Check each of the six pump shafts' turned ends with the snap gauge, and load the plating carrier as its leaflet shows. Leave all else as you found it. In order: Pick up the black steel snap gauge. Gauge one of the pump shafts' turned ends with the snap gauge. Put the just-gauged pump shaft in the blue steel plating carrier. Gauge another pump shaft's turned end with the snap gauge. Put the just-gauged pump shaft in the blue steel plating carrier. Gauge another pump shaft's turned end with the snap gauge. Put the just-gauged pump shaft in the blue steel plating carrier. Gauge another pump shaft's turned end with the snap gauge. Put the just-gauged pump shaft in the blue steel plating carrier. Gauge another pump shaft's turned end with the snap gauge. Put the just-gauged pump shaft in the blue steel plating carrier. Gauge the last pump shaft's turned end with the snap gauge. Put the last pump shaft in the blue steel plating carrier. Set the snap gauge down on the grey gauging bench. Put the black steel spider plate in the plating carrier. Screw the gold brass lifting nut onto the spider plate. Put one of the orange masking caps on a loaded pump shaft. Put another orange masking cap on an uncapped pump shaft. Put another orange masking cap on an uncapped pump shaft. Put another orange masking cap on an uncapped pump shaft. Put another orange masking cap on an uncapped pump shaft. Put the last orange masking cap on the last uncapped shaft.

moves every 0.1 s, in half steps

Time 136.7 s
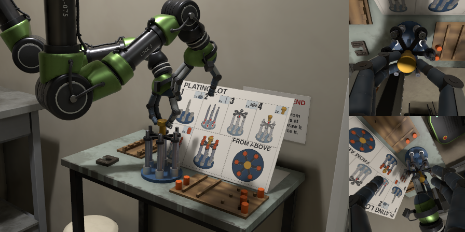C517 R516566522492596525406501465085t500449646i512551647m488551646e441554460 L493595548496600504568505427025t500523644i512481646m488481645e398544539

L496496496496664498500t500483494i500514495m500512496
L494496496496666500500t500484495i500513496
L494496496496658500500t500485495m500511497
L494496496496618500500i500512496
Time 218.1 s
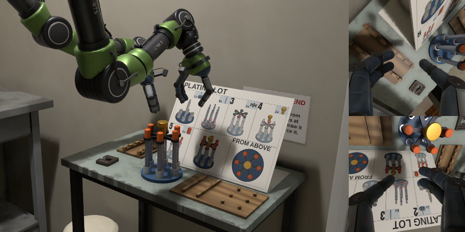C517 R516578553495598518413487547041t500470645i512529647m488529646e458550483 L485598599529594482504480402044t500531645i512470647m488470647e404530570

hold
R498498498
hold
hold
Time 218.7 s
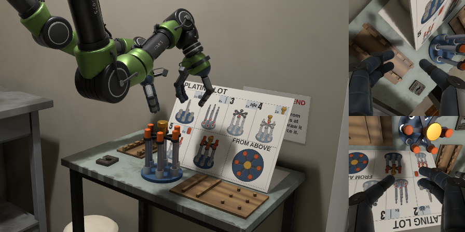C517 R516578553496598518413488547041t500470645i512529647m488529646e458550483 L485598598529594482504480402044t500531645i512470647m488470647e404530570

done
